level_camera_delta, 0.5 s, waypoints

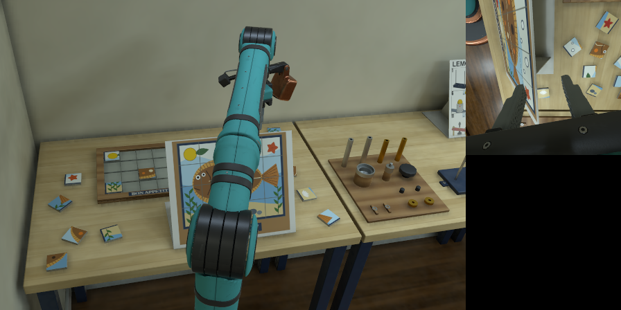R 106 710 1085, 4 100 -3, -43 4 90, 50. Base. Camera 1010, 4 61 79, 100 -7 0

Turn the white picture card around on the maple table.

R519546487470509451500
